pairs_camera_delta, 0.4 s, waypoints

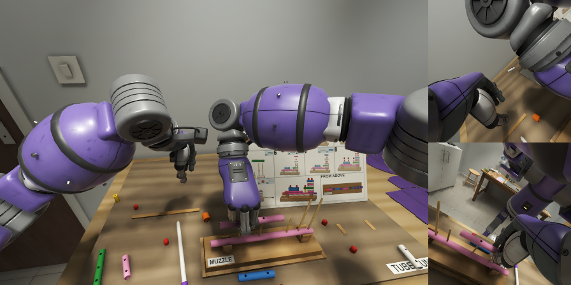R 63 166 354, 4 89 46, 7 45 -89, 8, tips 15 34 124, 24 57 126, 6 58 125, -11 43 56. L -70 72 413, 0 86 50, -13 50 -86, 27, tips 15 -26 124, 23 -68 126, 6 -68 125, -10 -40 66. Base. Head 7 30. Camera 456, 0 -86 -50

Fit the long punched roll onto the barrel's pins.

R: position x=+0 y=+7 z=+4 rotation rx=+0.4 ry=-0.8 rz=-0.4 grip=-8 thumb thumb_x=+2 thumb_y=+14 thumb_z=-5 index index_x=-2 index_y=-8 index_z=-3 middle middle_x=+0 middle_y=-5 middle_z=-2 ring ring_x=+0 ring_y=+0 ring_z=+0 | L: position x=+1 y=+0 z=+0 grip=+1 thumb thumb_x=+0 thumb_y=+0 thumb_z=+0 index index_x=+1 index_y=+1 index_z=+0 middle middle_x=+0 middle_y=+1 middle_z=+0 ring ring_x=+0 ring_y=+0 ring_z=+0 | base forward=-1 left=+0 turn_left=+0.0
